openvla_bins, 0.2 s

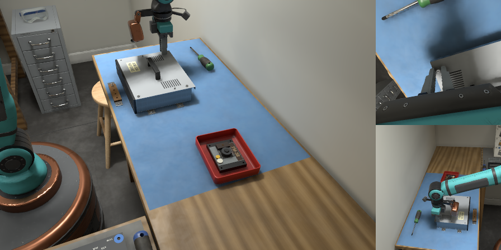R -93 -287 1155, -3 74 67, 31 64 -70, 15. Camera 633, 3 -74 -67

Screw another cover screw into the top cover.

128 128 128 127 143 142 35
